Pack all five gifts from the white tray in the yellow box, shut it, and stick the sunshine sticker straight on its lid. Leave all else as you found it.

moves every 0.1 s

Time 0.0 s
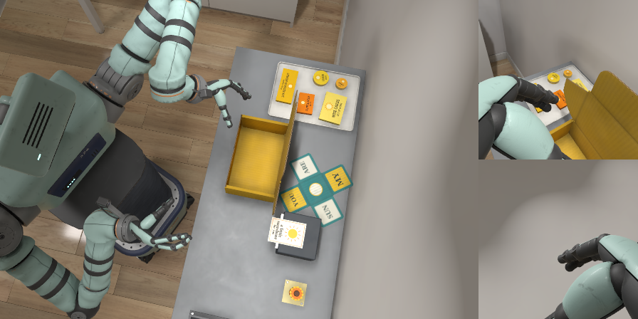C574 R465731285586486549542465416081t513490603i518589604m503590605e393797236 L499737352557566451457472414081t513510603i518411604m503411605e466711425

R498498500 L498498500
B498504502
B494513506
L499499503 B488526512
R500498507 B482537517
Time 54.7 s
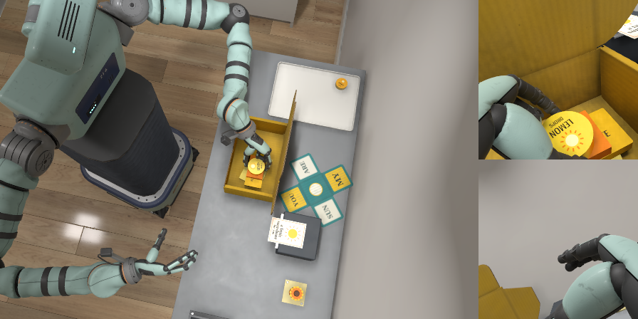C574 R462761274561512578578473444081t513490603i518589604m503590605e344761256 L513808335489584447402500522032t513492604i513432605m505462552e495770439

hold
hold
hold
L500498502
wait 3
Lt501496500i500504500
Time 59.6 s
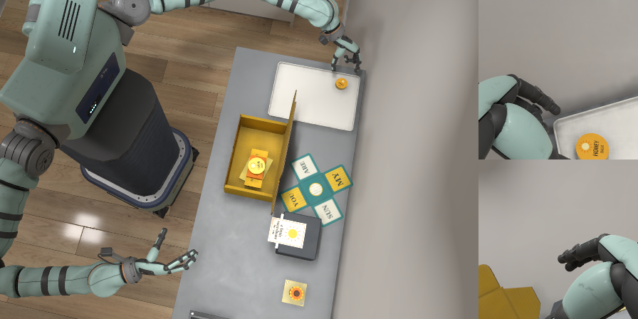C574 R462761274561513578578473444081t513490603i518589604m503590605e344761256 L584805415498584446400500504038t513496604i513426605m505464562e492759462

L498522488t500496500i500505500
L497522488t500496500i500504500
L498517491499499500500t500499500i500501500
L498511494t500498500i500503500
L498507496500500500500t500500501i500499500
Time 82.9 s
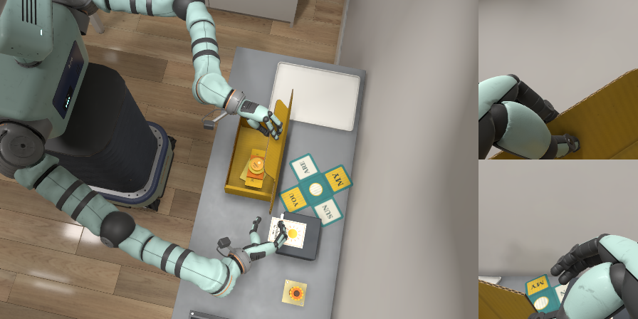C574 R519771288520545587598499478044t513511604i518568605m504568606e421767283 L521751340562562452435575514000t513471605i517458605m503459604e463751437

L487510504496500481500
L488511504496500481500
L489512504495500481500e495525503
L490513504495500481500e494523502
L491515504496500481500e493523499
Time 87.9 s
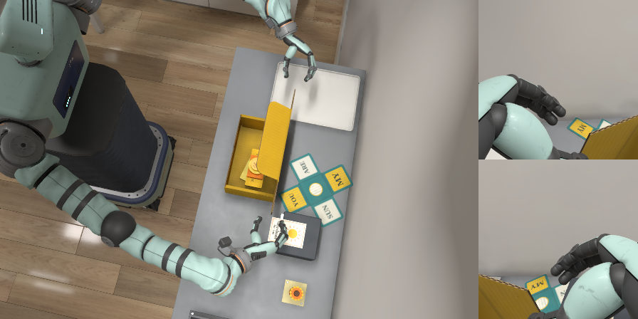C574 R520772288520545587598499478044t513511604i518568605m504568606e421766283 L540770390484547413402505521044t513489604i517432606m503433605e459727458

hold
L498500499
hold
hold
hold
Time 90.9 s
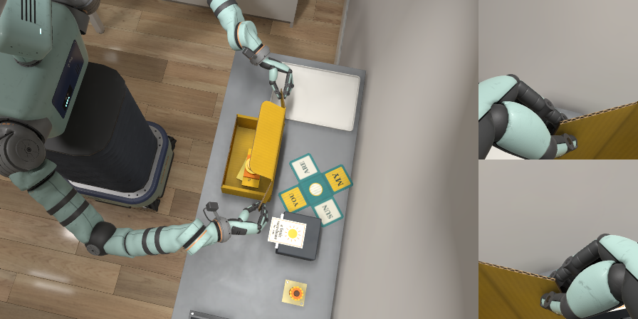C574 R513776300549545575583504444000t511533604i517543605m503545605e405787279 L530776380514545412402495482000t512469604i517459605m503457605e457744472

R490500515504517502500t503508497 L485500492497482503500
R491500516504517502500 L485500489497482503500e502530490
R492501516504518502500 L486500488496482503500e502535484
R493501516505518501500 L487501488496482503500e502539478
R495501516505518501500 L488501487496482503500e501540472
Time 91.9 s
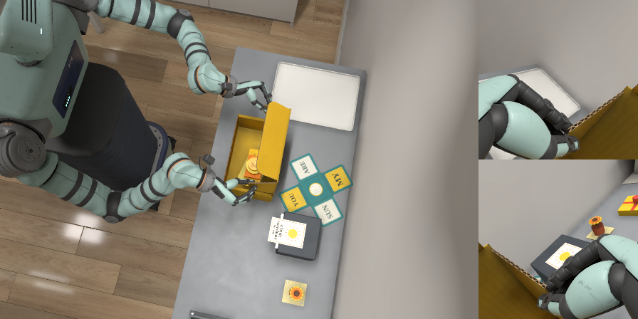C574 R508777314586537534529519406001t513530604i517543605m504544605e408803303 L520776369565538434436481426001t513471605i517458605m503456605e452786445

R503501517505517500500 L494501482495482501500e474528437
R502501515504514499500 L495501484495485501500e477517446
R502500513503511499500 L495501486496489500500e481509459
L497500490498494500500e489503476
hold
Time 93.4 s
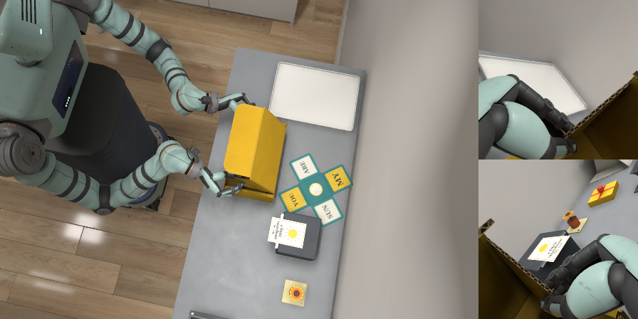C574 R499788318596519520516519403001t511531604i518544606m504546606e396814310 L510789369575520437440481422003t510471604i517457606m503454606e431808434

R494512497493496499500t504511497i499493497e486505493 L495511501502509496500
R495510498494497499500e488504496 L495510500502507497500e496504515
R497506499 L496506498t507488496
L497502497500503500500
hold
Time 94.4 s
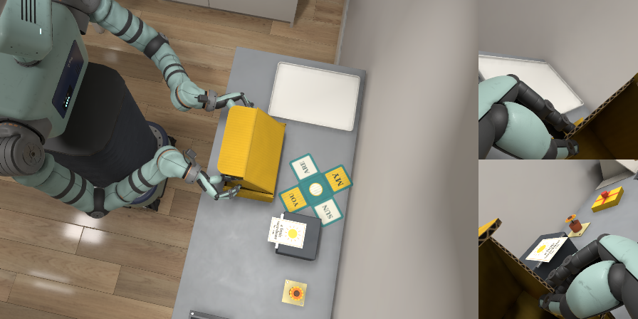C574 R498792317596519521519512403001t512531604i518544605m504545606e390816308 L508792370571518432434486426006t510474604i518457606m503454606e428811440

L490498498t500501500i500495501m500497500
L485496500t501501500m500497500
Rt504510496 L481494502t501504500i500492500m500493500
L480493503t502511500i500483498m500488500
L486488507502502500500t502516499i500477495m500488499
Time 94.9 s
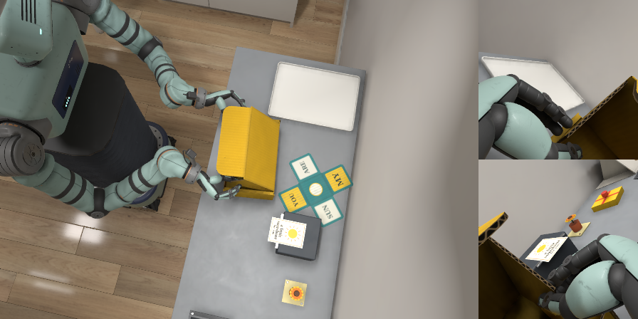C574 R498792317596519521519512403000t514532604i518544605m504544605e390816308 L500789371570519431433485427024t512481605i518445605m503445606e422814439

L494484511506504501500t501514499i500480497m500485499e506497510
L500478515510507502500t501507500i500490500e512493510
L503474517513508502500t500501500i500499502e511494504
L503473516514509502500m500498500e513492502
L502474514515509502500t500498500e518488504
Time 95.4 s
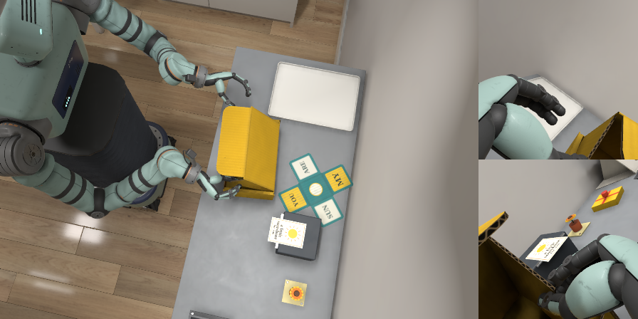C574 R498792317596519521519512403000t514531604i518544605m504544605e391816308 L500778379559537428423498436045t512490604i518432605m503432605e427812443

L502475513515509502500e521485504
L503475512515509503500e522483502
L503475510514509503500e522482499
L503476507515509502500e522480496
L503477501515509502500e522478492
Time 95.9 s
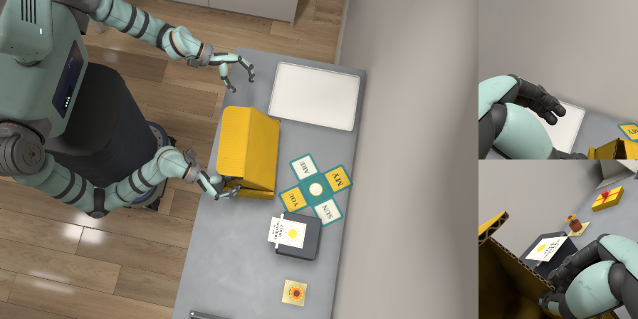C574 R498792318596519521519512403000t514531604i518544605m504544605e391816308 L501766384545560433413510451044t512489604i518433605m503432605e439803443

L504477495515509503500e522476488
Rt501510497 L504481489515509503500e521475486
L503486483514509502500
L502490480514509502500
L502493479515509502500
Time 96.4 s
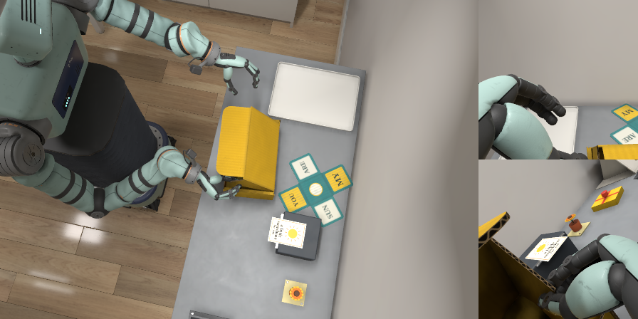C574 R498792317596519521519512403000t513531604i518544605m504544605e390816308 L503759376531579446406517471044t512489604i518433605m503432605e449790435

L501495478515509502500
L501497477514509503500e513476490
L500498477514509503500e512475491
L500498477515509502500
L500499476514510502500
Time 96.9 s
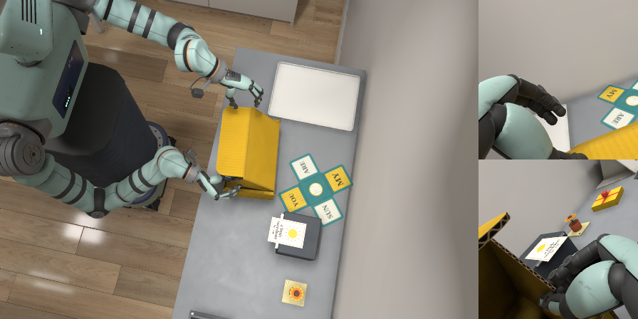C574 R498792317596520521519512403000t513531604i518544605m504544605e391816308 L504759364518593467402517493044t513489604i518433605m503432605e455777427

L499500475514510503500
L498500473514509503500
L497500472514509502500e504472483
L497500474513508501500e505469487
L497500476511507501500e503470488
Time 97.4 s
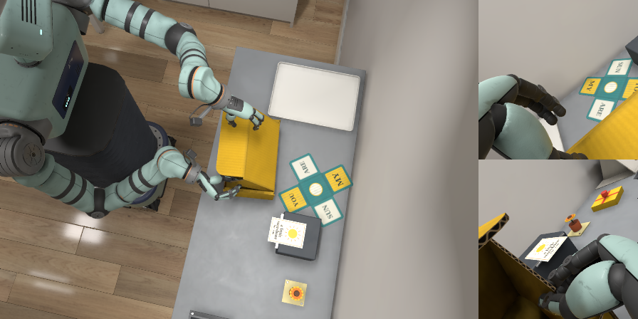C574 R498792317596519521519512403000t513531604i518544605m504544605e391816308 L503760349510599491402511513044t513489604i518433605m503432605e457763417

L496499479508506502500e501472488
L495497482506504501500e500476490
L496497490503502500500
hold
hold
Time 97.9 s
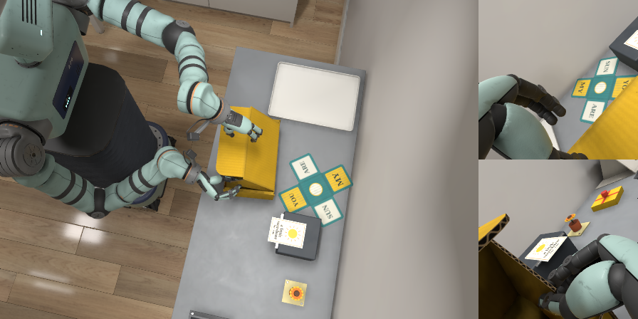C574 R498792317596520521519512403000t513531604i518544605m504544605e391816308 L502760343508600498402509519044t512489604i518433605m503432605e457753412

hold
hold
R499499501 L496505501500498500500e501500503
L494513501500495499500e502500505
L494516501499494499500e500505503
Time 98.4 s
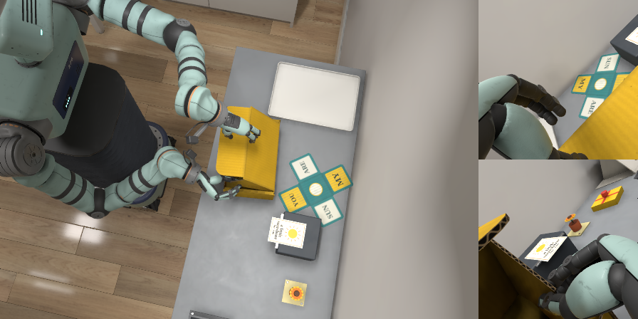C574 R498792317596520521519512403000t513531604i518544605m504544605e390816308 L500764343510600499402510514044t513489604i518433605m503432605e458753413

L494516501499494499500e499509501
L497517501
L502516501500499498500
L505513501500500496500
L505511501500500494500
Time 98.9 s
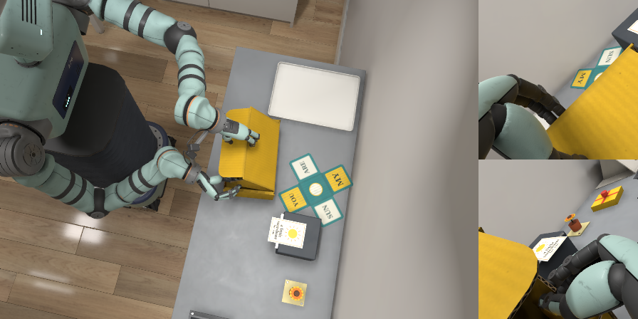C574 R498792317596520521519512403000t513531604i518544605m504544605e390816308 L501773343514599499402514510046t513491604i518432605m503432605e457758415

L506510501
L507509501
L506507501500500502500t500497500
L505505501500500504500
L504504501500500504500t500496500
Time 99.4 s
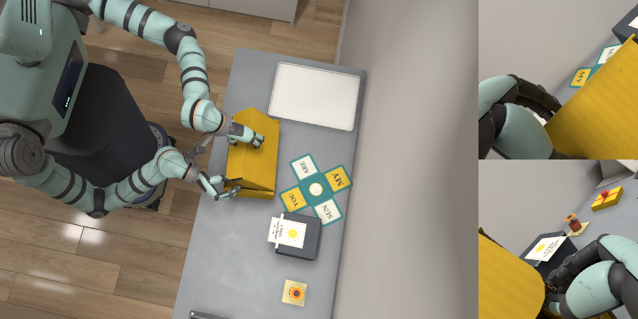C574 R498792317596520521519512403000t513531604i518544605m504544605e390816308 L504777342513599499401513510047t512491604i518432605m503432605e457759415

L504504501500500504500t501495500
L504503501500500504500t501496500i500501500
L504503501500500505500t501493500i500504500m500502500
L503503501500500505500t500491500i500505500
L503503501500500504500
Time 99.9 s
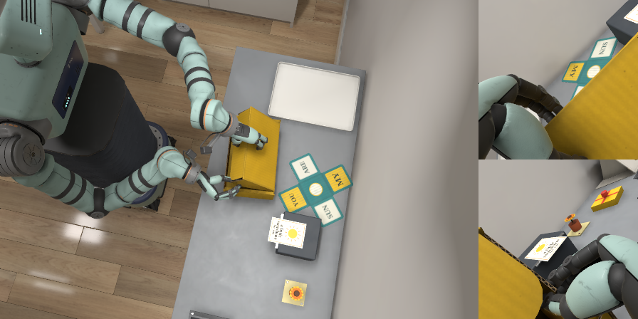C574 R498792317596520521519512403000t513531604i518544605m504544605e390816308 L506778342505600499401505510046t512491604i518434605m503433605e457758413

Rt504510497i499494498m500494497 L503503501501500504500i500503500m500502500
L503503501501500504500t501492500i500502500
L502503501500500503500t501494500i500501500m500501500
Lt500495500i500499500
Lt500496499m500499500
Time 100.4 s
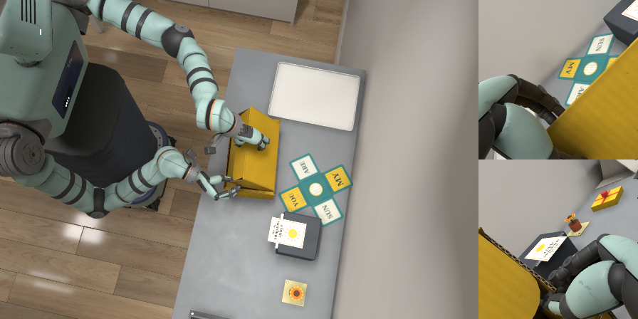C574 R498792317596520521519512403000t513531604i518544605m504544605e390816308 L507779342501600499401501510046t512492605i518434605m503433605e456756412

Lt500493499i500501500m500501500
Rt502508497i500496498m500496497 Lt501491499i500503500
R499498501t501503499i500499499m500499499e500501503
R498498502t500499500i500501500m500501500e498502506
Ri500501500m500501500e498501504 Lt501493500i500502500
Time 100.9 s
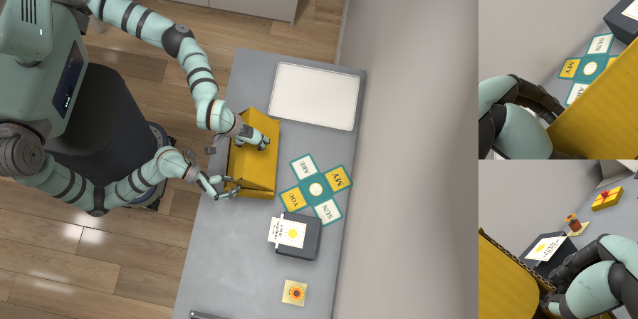C574 R498792318596520521519512403003t513531604i518545606m504546606e390816309 L507779342501600500401501510045t512491604i518434605m503433605e456756412

R497498502t500498500i500501500m500501500 Lt501494500i500501500m500501500
R491497502t500497500i500502500m500502500 Lt500496500
R486496503t500494500i500507500m500507500 Li500500501m500500501
R482494504t500489500i500514499m500510499 L499500501
R479493501t500485500i500517498m500516499
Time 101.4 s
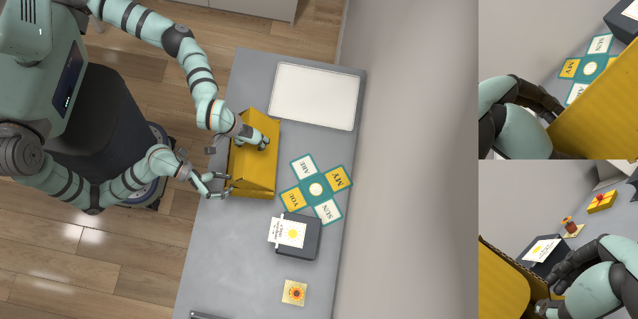C574 R491790318596520521519512403020t513522604i518556605m504554605e386818311 L507779342501600500401501510047t512492604i518433606m503432606e456756412

R480491490t500485500i499520498m500516500 Li500502499
R483491477t500491500i500510500 L499501501500500500500m500501499
R486491468i500503501 L497503501500500497500
R488490465m499501500 L495505502499500494500t501494500i500502500
R490490467 L493507502499500492500t501491500i500504500m500502500
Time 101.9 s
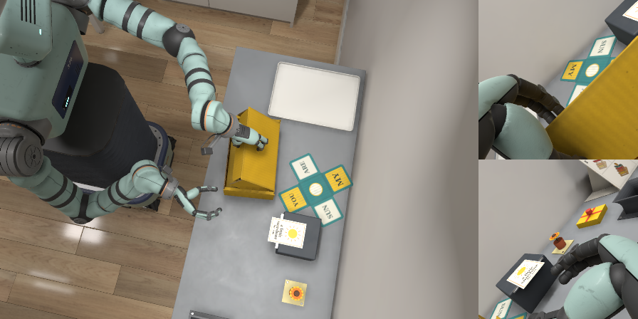C574 R483786304596520522519513403045t513511604i518568605m504568605e378819304 L506780342507600499401507510047t512492604i518433605m503432605e456759413

R492491473e493495479 L492508502499500491500
R495495484 L492508502499500490500
L492509502499500490500m500503500
R500498501499500500500 L493509502499500491500t500495500i500503500m500502500
L493509502499500491500t500497500i500502500m500501500
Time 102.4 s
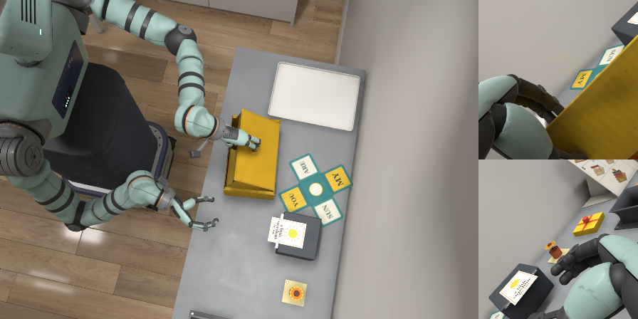C574 R481785298596520522520512403045t513511604i518568605m503568605e376817298 L503785343526597497404526510045t512490605i518433605m503432605e456766418

L493510502499500490500t500498500
L494510502499500490500i500501500
L495509501499500491500t501497500i500502500m500502500
L495510501499500491500t501494500i500504500
L496509502499500491500t501493500m500503500
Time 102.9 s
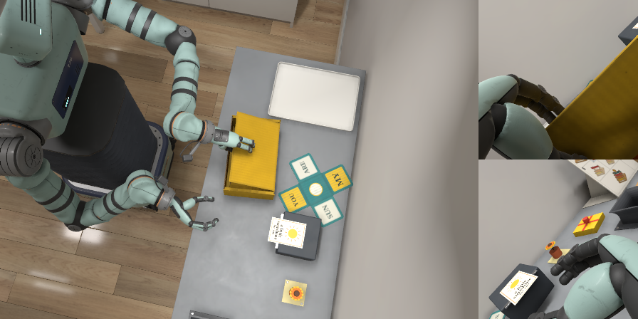C574 R481785298596520522519512403045t513511604i518568605m503568605e376817298 L500790343543590495410543509046t512491605i518433605m503432605e455772421

R499499500 L497508502499500492500e500504504
L498505501
hold
Li500503500m500502500
Lt500495500
Li500502500m500501500
Lt500496500
R501499501 Lm500502500
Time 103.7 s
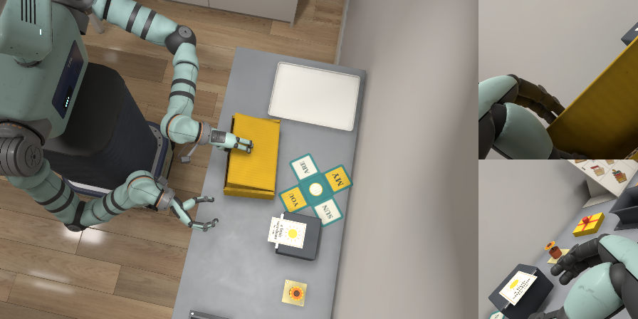C574 R481785298596520521519512403045t513511604i518568605m503568605e376817298 L500791343548588495413548509046t512491605i518433605m503432605e455773422

Li500503500
Lt501492499i500504500
R500499501
hold
Lt500493499
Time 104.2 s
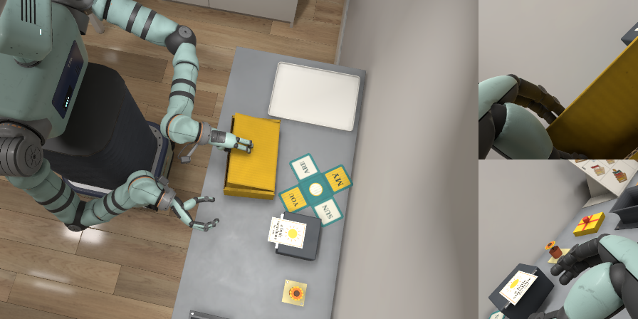C574 R481785298596520521519512403045t513511604i518568605m503568605e376817298 L500791343548588495413548509045t513490605i518433605m503432605e455773422

R503500499498499500500 L499500501500500502500t500497500i500502500m500501500
R509502497494498500500 L497500501501500506500t500500501i500501500m500501500
R512504496490497499500 L496500501501500510500t500501500i500499500m500499500
R512505495486496499500 L495500501501500511500t500501500i500499500m500499500
R512505496484495499500e499488477 L494501502501500510500i500499500m500499500
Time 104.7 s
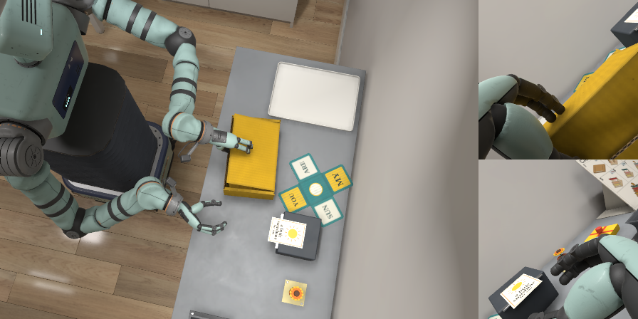C574 R487788295595523523525494403045t513511604i518568605m503568605e377815293 L498792343536593496407536510053t512494605i518429606m503428606e455773421

R511504496483494499500 L494502502501500510500t501500500i500499500m500499500
R510505496482494499500 L494503502501500510500t500506500i500492500m500494500
R509505497482494499500 L494504502501500510500t500510499i500488499m500490499
R509505498482494499500 L494506501501500508500t500508500i500488499m500490499
R509505497482494499500e503488485 L495507501500500504500i500493499m500492499
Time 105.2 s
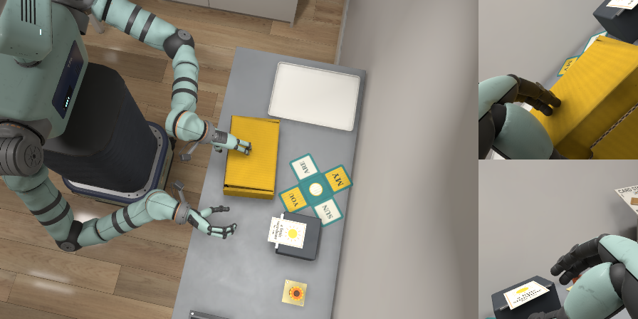C574 R493792293593529524534462414045t513511604i518568605m503568605e376808283 L494795343521598498403521510074t513502604i518416605m503416604e454774419

R509506497482494499500e503488486 L497508502i499500500
R509505498483494499500e504490489 L498508502i500503501
R509505498483495499500e505491491 L499508502i500504501m501501501
R508505498482495499500 L499507502i500504501m501502501
R508504497482494499500 L499506501i500504501m500503502
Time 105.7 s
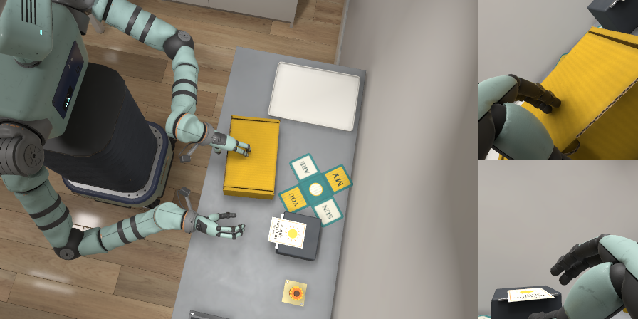C574 R498795291591535523541435436045t513511604i518568605m503568605e378803277 L494799343521598498403521510075t513503605i518417605m504414605e453777420

R509505497482494499500 L499504501m500504501
R510505497482494499500 L499504501i500503500
R511505498482494499500 Lm500506501
R511505498483495499500e510498502 L498498503499500502500i500504500m500507501e502497503
R512505499483495499500 L495487507497500503500m500508501
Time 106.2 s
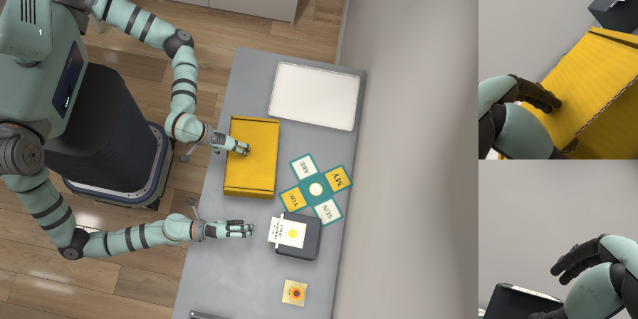C574 R504799289589540520545418466045t513511604i518568605m503568605e382801277 L493799344521598496403521510072t513503605i518420605m504417605e453777421

R512503500483495499500 L496477515493499504500m500509501
R512502500484495500500 L500471523487498505500i500499500m500501500
R514500500487496500500 L508473527484497506500i500498500m500498500
R517499500491497500500e525471487 L518479526484497506500i500498500
R514498498495498500500e522471488 L525485522484497506500
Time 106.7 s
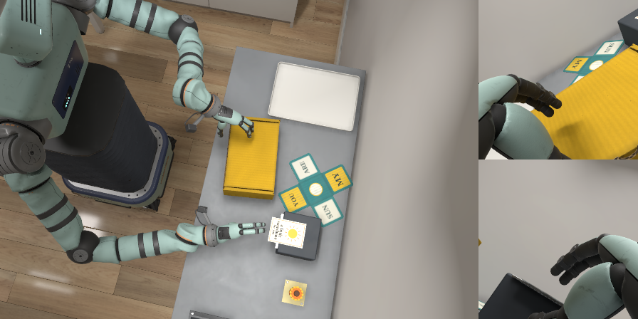C574 R513801289588544517546412489045t513511604i518568605m503568605e391794274 L498786355512595472401513501072t513503605i518419605m504419606e456778434

R506498497498500500500e512483493 L529489520483497506500i500499500
L530492519483497506500
L532493518484497505500
L532495517486497504500
L528497515489498504500
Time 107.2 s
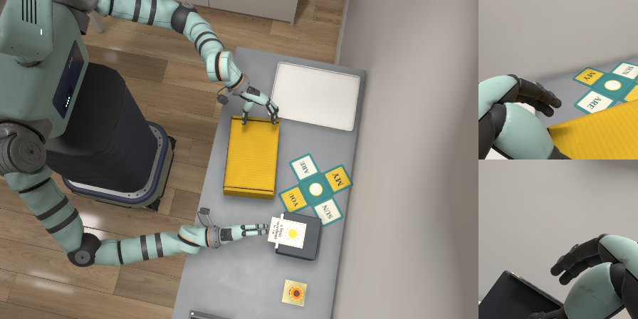C574 R514801288588544516546412490045t513511604i518568605m503568605e393789272 L515783363504584446400501494072t513503605i518418605m504419606e456778445

L519497511493499502500
L508498505497499500500
hold
hold
hold
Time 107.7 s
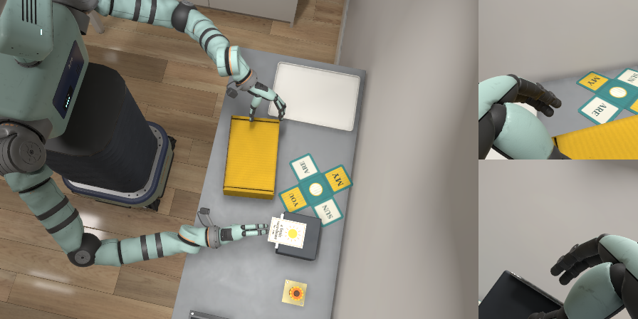C574 R514801288588544516546412490045t513511604i518568605m503568605e393789272 L519783365504582443400500493072t513503605i518418605m504419606e456778446

hold
R499497502
hold
R498497502
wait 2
L499498501
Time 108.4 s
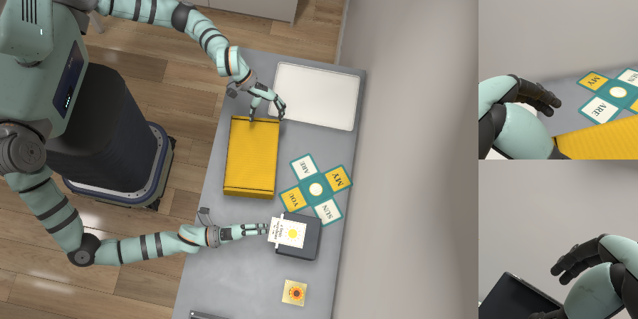C574 R514801288588544516546412490045t513511604i518568605m503568605e393790272 L519783365504582443400500493072t513503605i518418605m504419606e456778446

R503498501499501500500t500506500i500494500m500494500 Lt500496500i500505500m500505500
R509498500498502500500t500511500i500489500m500489500
R513498499498503500500t500512500i500488500m500488500 Li500505500
R515498499497504500500t500501500i500499500m500499500 Lt500497500i500505500m500505500
R514497499497505500500t500505499i500497499m500498499 Lt500497500i500505500m500505500
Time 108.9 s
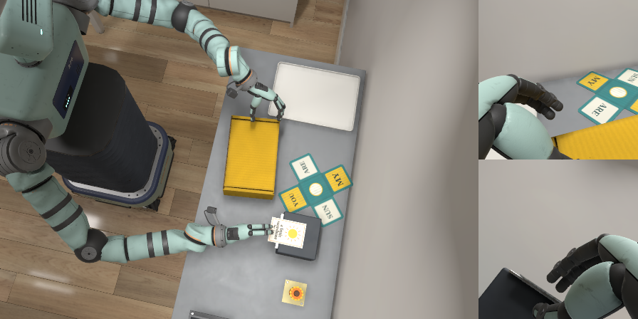C574 R519801287589545511546412491024t513521604i518557605m503557605e398790275 L519783365504582443400500493062t513499605i518424605m504424606e456778446

R512497499498504501500t500502500i500496500m500497500 Lt500497500i500505500m500505500
R508498499499503501500t500503500i500495500 Lt500497500i500505500m500505500
R503498501499501500500t500503500 Lt500497500i500505500m500505500
Rt500504499 Lt500497500i500505500m500505500
Rt500501500 Lt500497500i500505500m500505500
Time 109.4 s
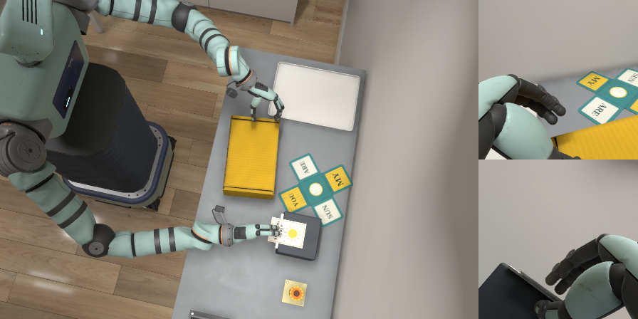C574 R524801287589545507546412491017t513524604i518554605m503554605e402790278 L519783365504582443400500493050t513494605i518432605m504432606e456778446

Rt500501500i500498500m500499500 Lt500497500i500505500m500506500
Rt500504499i500496499m500497499 Lt500497500i500505500m500506500
Rt500500501i500499500m500499500 Lt500496500i500505500m500506500
R498498500i500502500 Lt500496500i500505500m500506500
Rt500498501 Lt500496500i500505500m500506500
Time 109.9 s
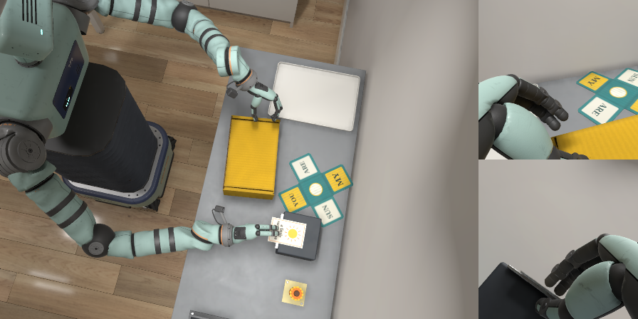C574 R524801286589545506546412491015t513525605i518552605m503553605e402790278 L519783365504582443400500493037t513490605i518440605m504441606e456778446

Rm500501500 Lt500495500i500505500m500506500
Lt500495500i500505500m500506500
Lt500494500i500505500m500506500
Lt500494500i500505500m500506500
Rt500504500i501497500m500497500 Lt500494500i500505500m500506500
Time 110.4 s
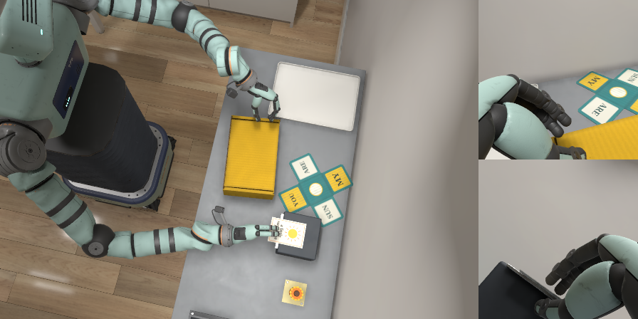C574 R524801286589545506546412491017t513525605i518554605m503554605e402790278 L519783365504582443400500493021t513482605i518447605m504450606e456778446

Lt500493500i500505500m500506500
Rt500505500i500497500 Lt500493500i500506500m500506500
Rt500505500i500497500m500497500 Lt500493500i500506500
Rt501506499m500496500 Lt500493499i500506499m500503499
Ri500497500 Lt500493499
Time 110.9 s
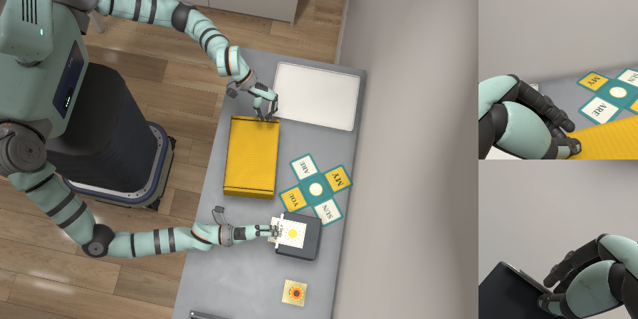C574 R524801286589545506546412491006t513531605i518550605m503549605e402790278 L519783365504582443400500493004t513473605i518456606m504458606e456778446

Ri499497500m501496499 Lt500494500i500503500
Rt500503500m501495498
R499498501t500504499i499497499 Lt500496500
Rt500505499i500496499 Lt500498499i500502499
Rt499506498i500496499 Lt500494498i499505498m500502499
